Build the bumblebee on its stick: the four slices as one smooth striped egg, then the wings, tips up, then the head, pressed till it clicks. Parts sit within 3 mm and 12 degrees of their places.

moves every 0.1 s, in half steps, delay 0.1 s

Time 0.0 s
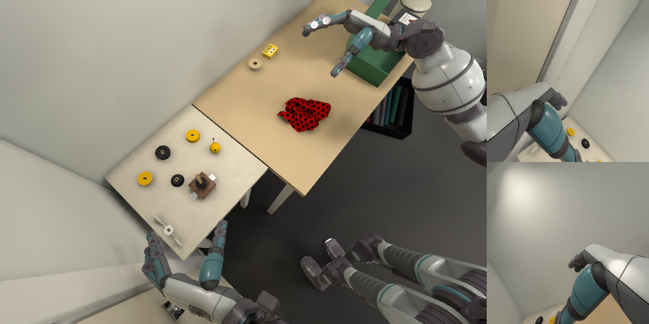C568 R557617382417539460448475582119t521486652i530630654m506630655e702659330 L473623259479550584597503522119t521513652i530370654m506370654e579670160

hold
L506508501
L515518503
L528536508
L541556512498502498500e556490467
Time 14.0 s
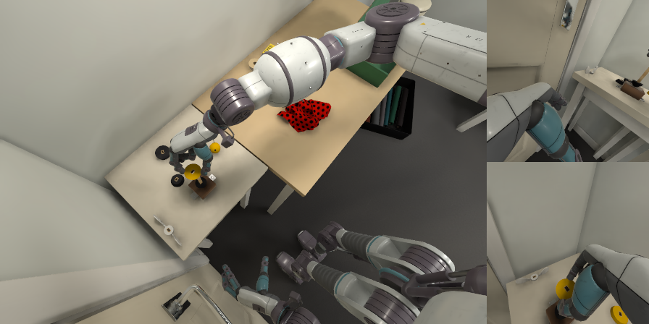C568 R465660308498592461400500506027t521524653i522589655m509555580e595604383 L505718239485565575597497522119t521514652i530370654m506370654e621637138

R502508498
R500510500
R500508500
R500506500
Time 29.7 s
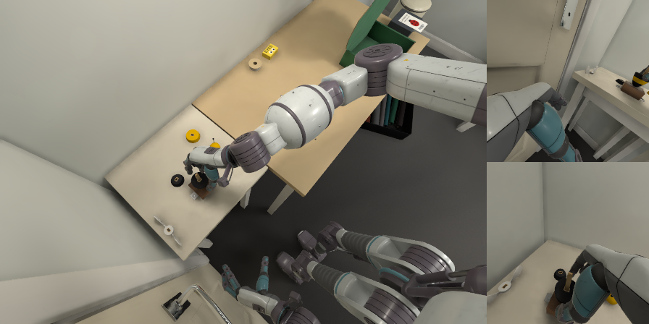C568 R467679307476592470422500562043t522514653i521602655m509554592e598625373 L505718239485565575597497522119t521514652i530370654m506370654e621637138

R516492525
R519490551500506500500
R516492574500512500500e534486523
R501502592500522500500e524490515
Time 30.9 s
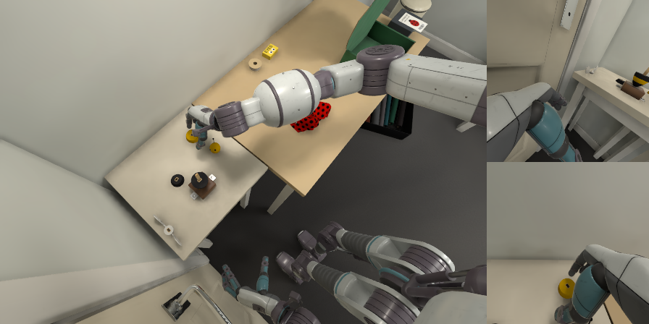C568 R458686352466593483458501591049t521510653i521605655m509554593e598626372 L505718239485565575597497522119t521514652i530370654m506370654e621637138

R490532519
R495522507502504500500
hold
R500504498
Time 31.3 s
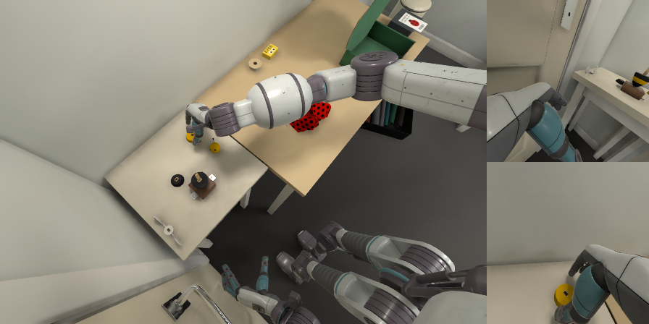C568 R455692358465593487465500594049t521510653i521605655m509554593e595628369 L505718239485565575597497522119t521514652i530370654m506370654e621637138

hold
hold
hold
R500510500t500502500i500499500
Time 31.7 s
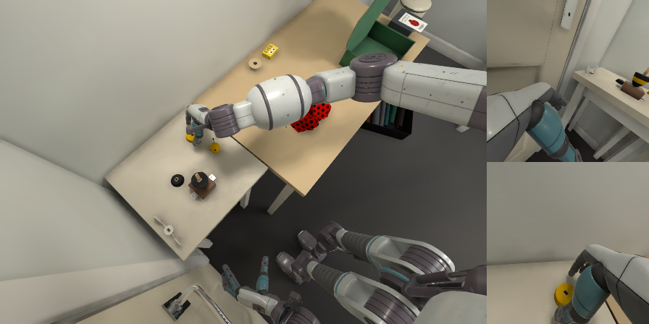C568 R455693358465593487465500594049t521510653i521605655m509554593e595628369 L505718239485565575597497522119t521514652i530370654m506370654e621637138

R500520500t500505500i500496500
R500524500t500505500
R500518500t500505500i500496500
R500512500t500504500i500496500
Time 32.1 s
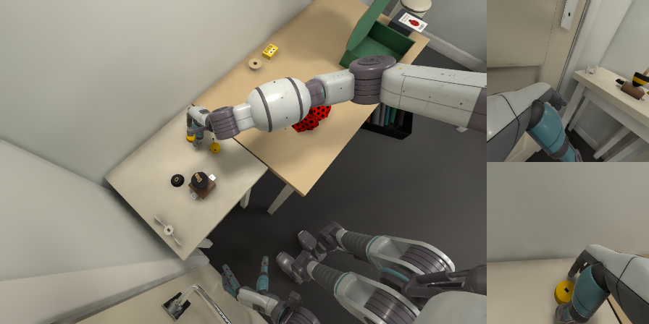C568 R455696358465593487465500594043t521515653i521602655m509554593e595630368 L505718239485565575597497522119t521514652i530370654m506370654e621637138

Rt500504500i500495500
Rt500504500i500495500
Rt500504500i500495500
Ri500495500
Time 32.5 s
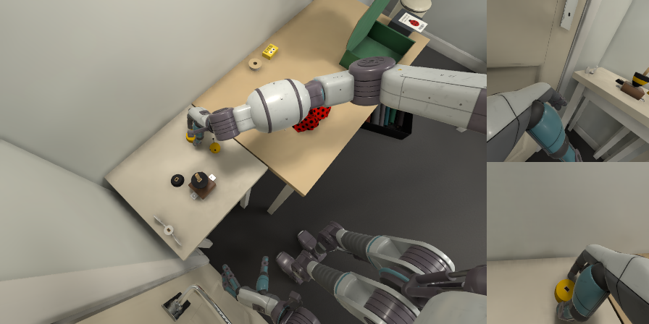C568 R455697358465593487465500594035t521519653i521596655m509554593e595630367 L505718239485565575597497522119t521514652i530370654m506370654e621637138

R500498500t500504500i500494500
R500486500t500504500i501494500e500490508
R502470498500498500500t500504500i501494500e503484514
R503452485500492500500t500503499i500496499e508480519
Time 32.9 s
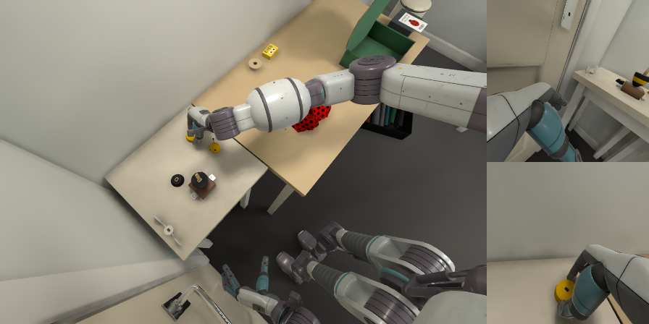C568 R455695358465593487465500594029t521523653i522591655m509554593e595630368 L505718239485565575597497522119t521514652i530370654m506370654e621637138

R506442472500484500500t501509498i501490498m500500497e511476522
R509444463500474500500t502516497i502484496m500499496e516472527
R510454459500466500500t502518497i503483496e518470529
R509462455498464500500t502519497i503483496m500500496e518470529
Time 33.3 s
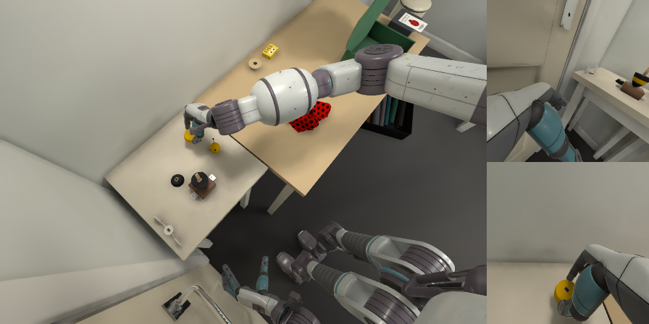C568 R456684352467593483452499588027t521523653i522588654m509554589e597625372 L505718239485565575597497522119t521514652i530370654m506370654e621637138

R509460455498462500500i502483497m500500496
R510462453498462498500m500500496
R510464453498462498500m500500496
R510466451498462500500
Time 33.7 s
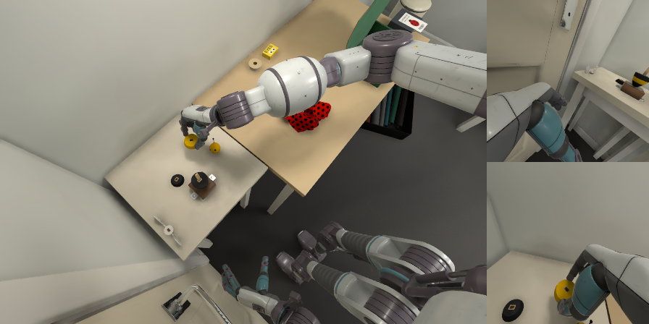C568 R459676341473593474430500572026t522524653i522589655m509554585e600618378 L505718239485565575597497522119t521514652i530370654m506370654e621637138

R508464453498462500500t501518497m500500496e503460522
R510466453498462500500e498456521
R508464453500462500500
R508468453500462498500m500502498
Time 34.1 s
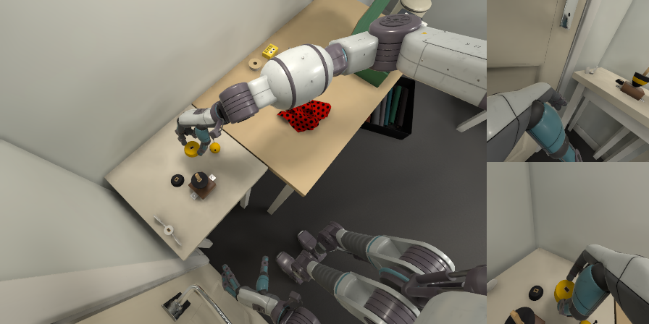C568 R461669331481593468413499550026t521524653i522589655m509554580e601611382 L505718239485565575597497522119t521514652i530370654m506370654e621637138

R508468453498464498500
R507470458498468500500
R506474462498474500500
R505476466498482500500
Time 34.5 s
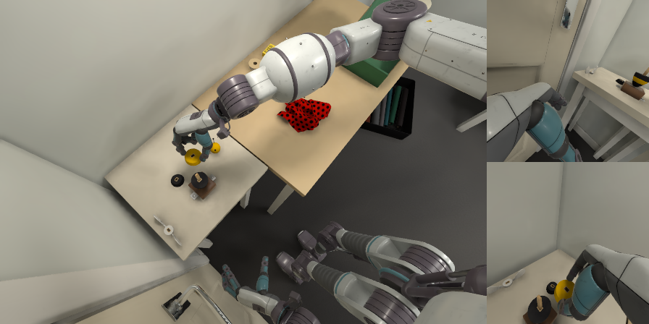C568 R463662321489593464404499527027t521524653i522589655m509556579e599603385 L505718239485565575597497522119t521514652i530370654m506370654e621637138

R504480471498490498500e491482504
R504488481
R502494491
hold
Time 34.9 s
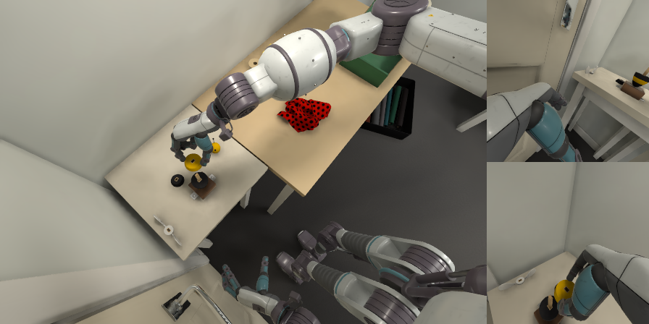C568 R465659316492593463402500521027t521524653i522589655m509556579e597600385 L505718239485565575597497522119t521514652i530370654m506370654e621637138

hold
hold
hold
R502500489500498500500
R505502476
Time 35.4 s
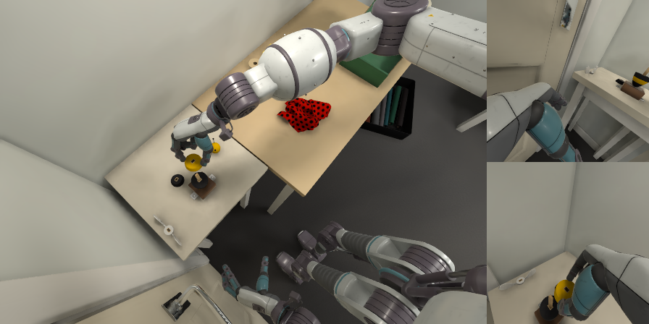C568 R465659316492592463402500521027t521524653i522589655m509556579e597600385 L505718239485565575597497522119t521514652i530370654m506370654e621637138

R508504470500496502500
R508504470
R506504472
R506504478500498500500
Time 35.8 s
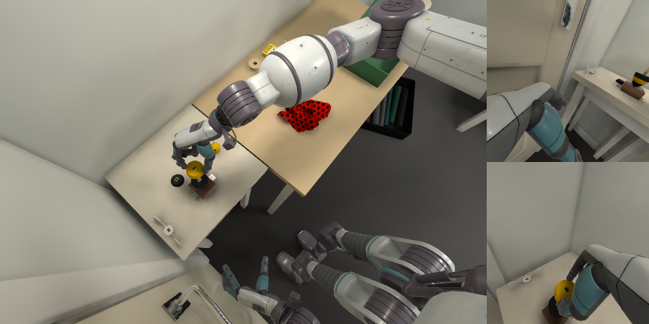C568 R466659310492592463402499519027t521524653i522589655m509556579e596602384 L505718239485565575597497522119t521514652i530370654m506370654e621637138

R504506489
R502508498
R500510500
R500510500
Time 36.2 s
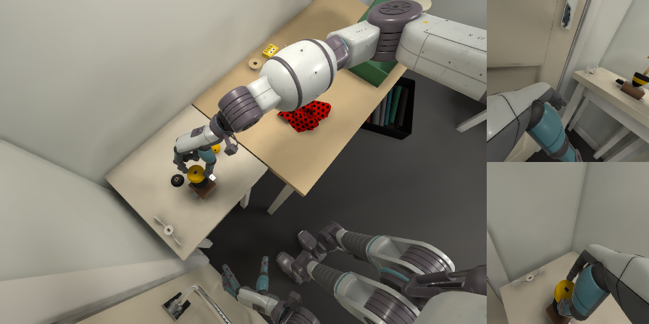C568 R467661307493592463402499518027t521524653i522589655m509556579e596603384 L505718239485565575597497522119t521514652i530370654m506370654e621637138

hold
hold
hold
R500516500t501509499i501491499e500502498
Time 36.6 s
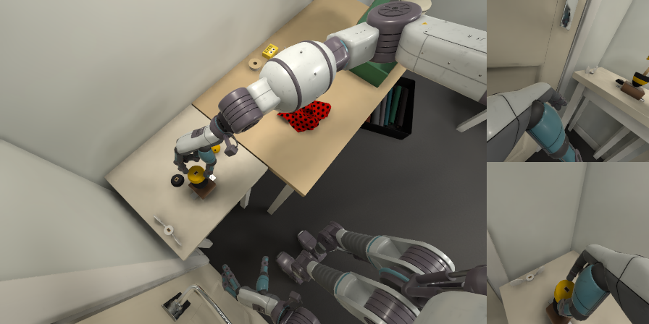C568 R467662307493592463402499518027t521524653i522589655m509556579e596604383 L505718239485565575597497522119t521514652i530370654m506370654e621637138

R500532500t500501500i500499500e501510496
R500550500t500499500i500501500e502524491
R500558500e504530489
R500548500t500499500
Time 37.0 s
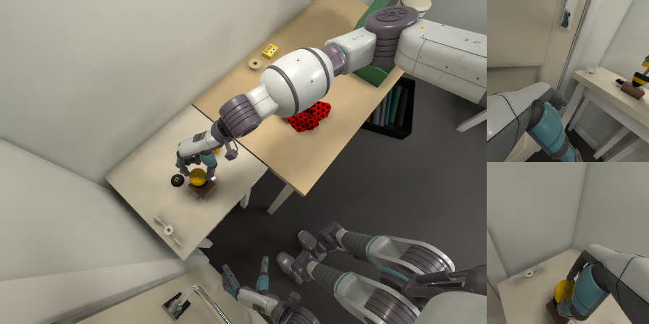C568 R467670307493592463402500518030t521523653i522591655m509556579e596606382 L505718239485565575597497522119t521514652i530370654m506370654e621637138

R500530500t500499500i500501500
R500516500t500495500i499505500m500500501
Rt500492500i499509500m500499506
Rt500492500i500509500m500498509
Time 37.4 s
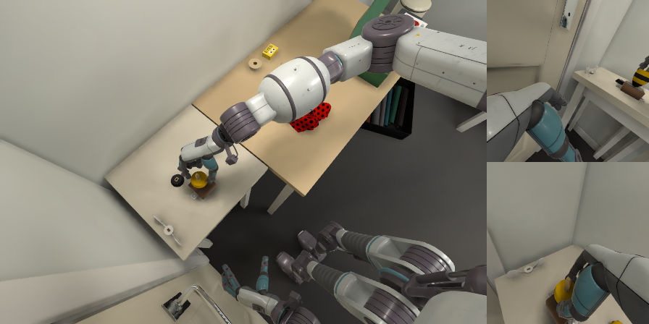C568 R467676307493592463402500518035t521520653i521594655m509556579e597610381 L505718239485565575597497522119t521514652i530370654m506370654e621637138

Rt500496500m500498509
Rt500499500m499500507
Rm499501505
Rm500501503
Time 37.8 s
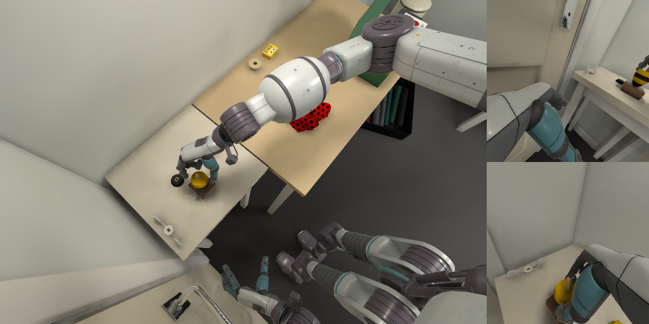C568 R467676307493592463402499518043t521514653i522601655m508554590e597610381 L505718239485565575597497522119t521514652i530370654m506370654e621637138

hold
R500498502t500502500i500499500m500500501
R503496512t500505500i500496500
R502490526t500501500i500499500
R491478543500498500500t500505499i500495499m500500499
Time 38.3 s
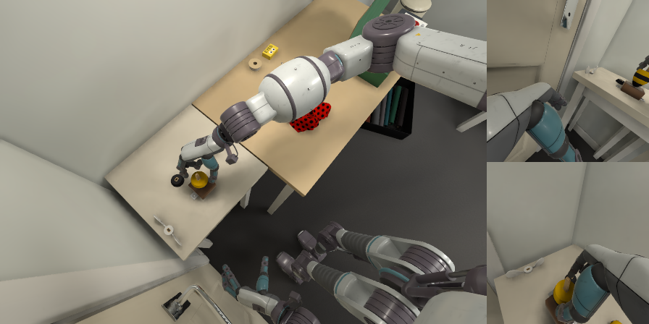C568 R467675308493592463402499518041t521516653i522600655m508554593e597610381 L505718239485565575597497522119t521514652i530370654m506370654e621637138

R474468549500494500500t500499500i500501500m501500500
R443460531500488500500m500500501e451446502
R417466503500482500500m500500501
R407496485502478500500
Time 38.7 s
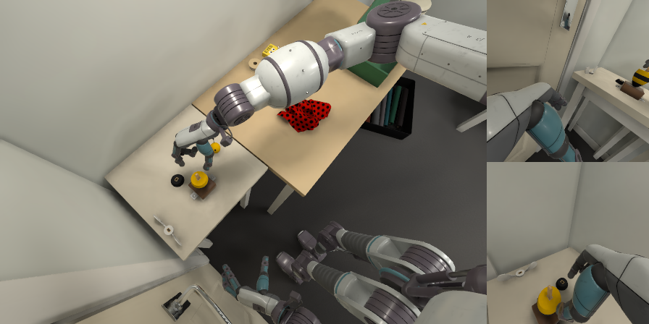C568 R461669317494592462401499514039t521517653i522599655m509554593e594602383 L505718239485565575597497522119t521514652i530370654m506370654e621637138

R416536481502480500500
R444568485500482500500
R470582494500482500500
R487582499500488500500
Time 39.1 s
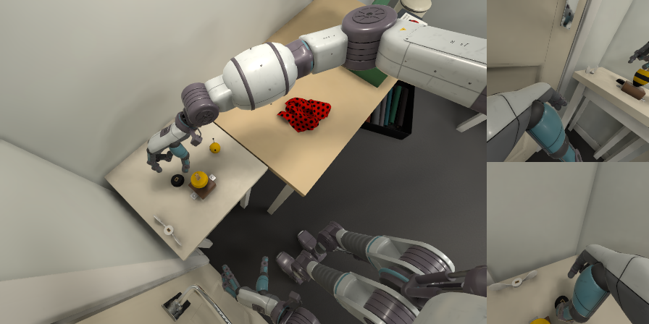C568 R444674313501593462400500498040t521516653i522600655m509554593e577602373 L505718239485565575597497522119t521514652i530370654m506370654e621637138

R494570499500494502500e488536472
R498554500
R500538500
R502524500
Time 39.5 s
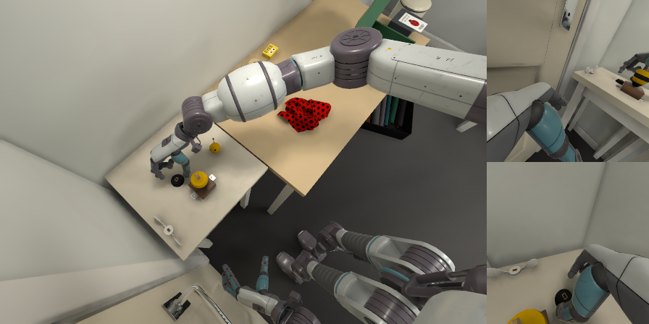C568 R443689313503592462400500491040t521516653i522600655m509554593e573611367 L505718239485565575597497522119t521514652i530370654m506370654e621637138

R502510500
R500502502
R500502500
hold
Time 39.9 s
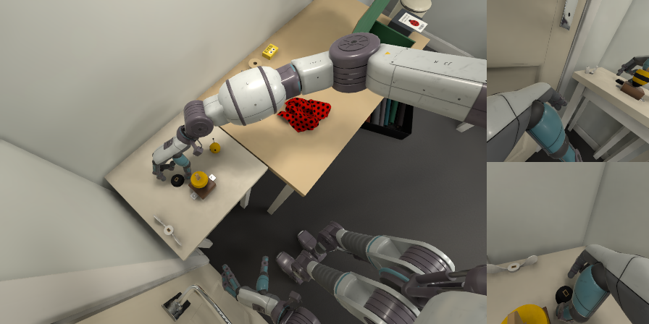C568 R443692313503593462400500492040t521516653i522600655m509554593e573613366 L505718239485565575597497522119t521514652i530370654m506370654e621637138

hold
R500510500t500502500i500498500
R500520500t500506500i500495500
R500526500
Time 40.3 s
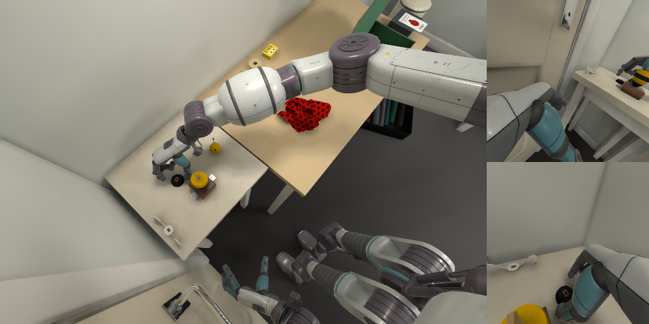C568 R443693313503593462400500492040t521517653i522599655m509554593e573613365 L505718239485565575597497522119t521514652i530370654m506370654e621637138

R500520500t500505500i500494500
R500510500t500504500i500494500
Rt500504500i500493500
Rt500504500i501493500
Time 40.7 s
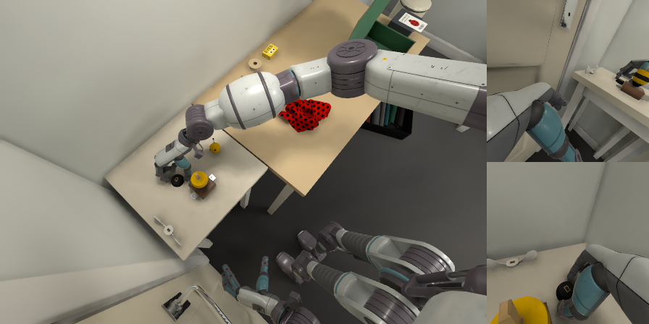C568 R443697313503593462400500492030t521523653i522592655m509554593e573616364 L505718239485565575597497522119t521514652i530370654m506370654e621637138

Rt500504500i501493500
R491500496t500504500i501493500
R481500490500502500500t500505500i501493500
R472500482500510500500t500503499i500496499m500500499
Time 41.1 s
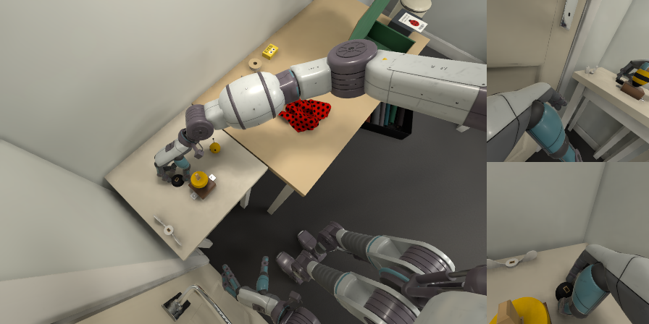C568 R442697313503593462400500492022t521527654i523585655m509554593e573616363 L505718239485565575597497522119t521514652i530370654m506370654e621637138

R466500477500516500500t501506499i501494498m500500497e472486485
R463500471502524500500t501510498i501491497m500499496e470484484
R462500467502530500500m500500496e471492480
R467504460500534500500t501511498i501492498m500500496e478506474
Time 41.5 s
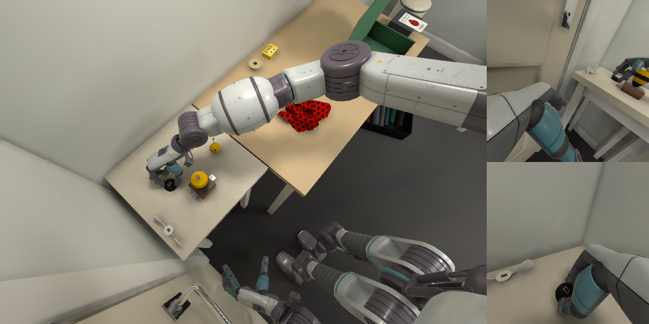C568 R435697308499593462400500503019t521528653i523581654m509554591e567614360 L505718239485565575597497522119t521514652i530370654m506370654e621637138

R471504451500536500500m500500496
R486504444502536500500m500500496
R502504440502538502500m500500496
R523504444502538502500
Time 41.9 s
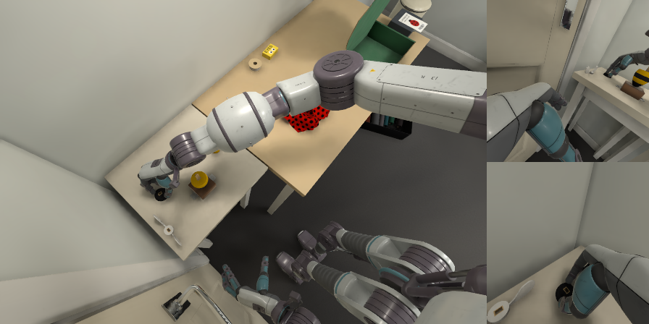C568 R429697298490593463404501528019t521529653i523581654m509554586e564617354 L505718239485565575597497522119t521514652i530370654m506370654e621637138

R538504449500538500500m500500496
R548504457500538500500e530556479
R553504462502538500500e531550481
R562504464502534500500m500501498e533548481
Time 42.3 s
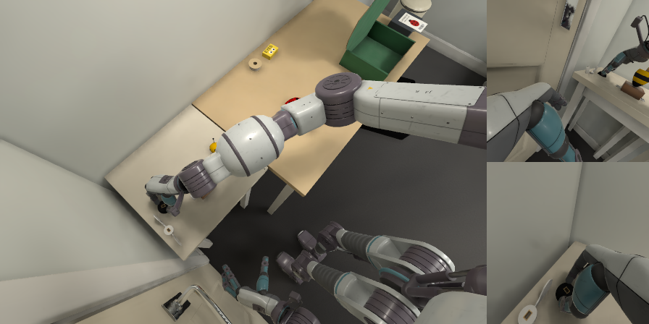C568 R435697288480592467415500553018t522530653i523582654m509554581e569629349 L505718239485565575597497522119t521514652i530370654m506370654e621637138

R572504462502528500500e535546484
R578504463502518500500e540538496
R584506462e542530505
R585504467e546524513
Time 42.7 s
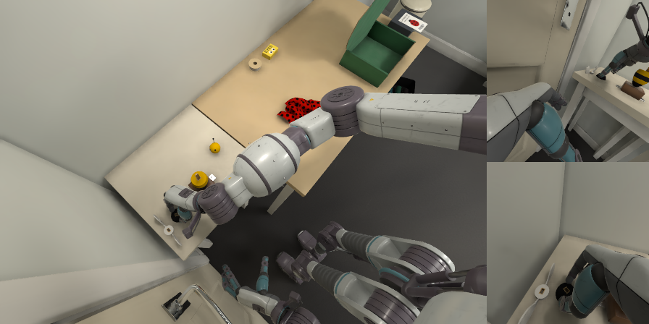C568 R449696280473592473428499569018t522530653i523582654m509555579e577639346 L505718239485565575597497522119t521514652i530370654m506370654e621637138

R584504470e546520513
R577504475e542518514
R567504479e537514510
R550506487e528512508
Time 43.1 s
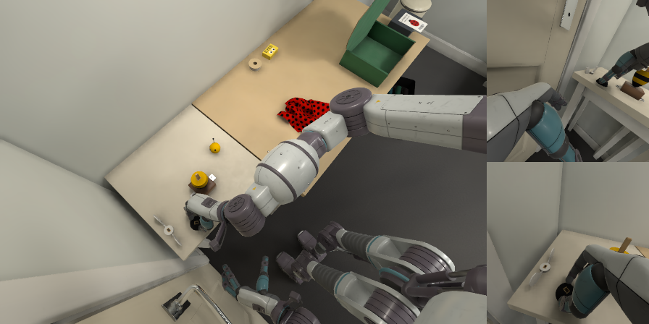C568 R466696274472592473428499570018t522530653i523582654m509555579e586643349 L505718239485565575597497522119t521514652i530370654m506370654e621637138

R537504492
R523504495
R512504497
hold
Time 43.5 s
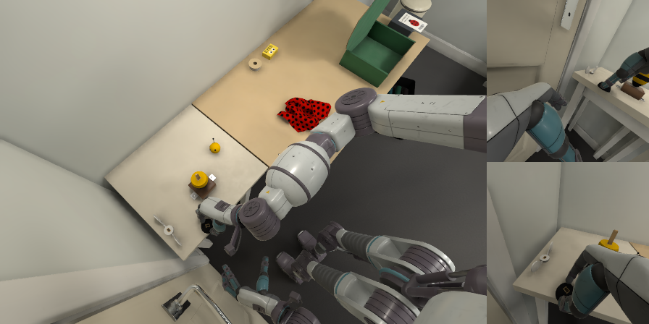C568 R474696272473592473428499570018t522530653i523582654m509555579e591645350 L505718239485565575597497522119t521514652i530370654m506370654e621637138

R502504500500500498500
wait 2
Rt500504499i501495499
Rt500501500i500499500
Rt500499500i500501500
hold
Rt500499500i500501500
Rt500498500i500501500
Rt500494500i499505500m500500501
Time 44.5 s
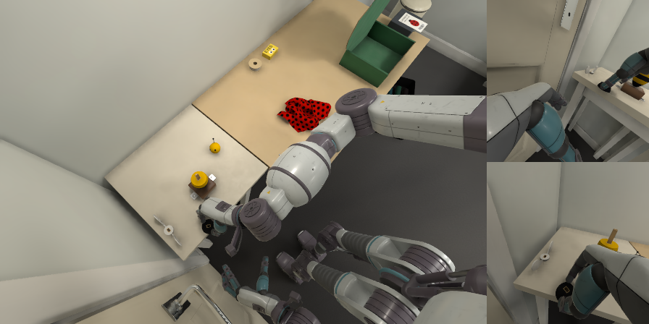C568 R475697272473592473429500570020t522529653i523584655m509555579e591645350 L505718239485565575597497522119t521514652i530370654m506370654e621637138

Rt499490500i498511500m500499506
Ri498511500m500498509
Rt499497500i499506500m500499509
Rm500500507
